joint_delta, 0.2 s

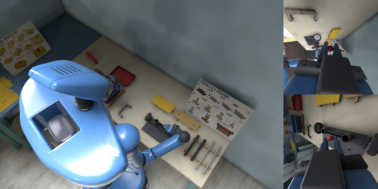R joints 17 3 109 49 -112 -22, 445 -162 117, 8 70 -71, 45 -66 -60, 21. L joints 42 -11 137 53 -112 87, 377 264 191, 51 -53 -68, 86 33 39, 21. Torso joints 666. Base. Camera -81 -536 1593, 33 40 -85, 77 -64 -1

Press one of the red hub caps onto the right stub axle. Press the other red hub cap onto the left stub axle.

R524521480492498389479 L417491464499503550479 B500500500
